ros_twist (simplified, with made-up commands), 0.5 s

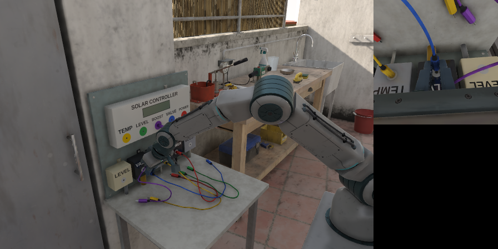R 729 196 98, 55 -6 -84, 10 100 -1, 12. Base. Camera 97 787 637, 56 -74 -38, -80 -59 -3

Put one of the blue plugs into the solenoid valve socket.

twist: {linear: {x: 0.037, y: -0.006, z: -0.002}, angular: {x: 0.00, y: 0.00, z: 0.00}}
gripper: {position: 0.000}
cmd_vel: {linear: {x: 0.000, y: 0.000}, angular: {z: 0.000}}
